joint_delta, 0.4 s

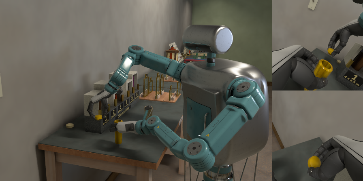R joints 127 51 -123 115 61 -67 88, 553 -266 132, 0 0 -100, 96 -28 1, 30, tips 16 23 124, 22 69 125, 4 69 126. L joints 61 12 -81 103 -3 -43 134, 471 -187 94, 1 -93 -37, -100 -1 0, 35, tips 15 -22 124, 21 -72 125, 4 -71 125. Torso joints 237. Base. Camera 883 1066 612, -36 -90 -25, -93 37 1

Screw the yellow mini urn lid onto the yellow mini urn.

R524550486508540614294485t501515496i499490498m500494498 L498501498491500515498485t501485496i499510498m500504499
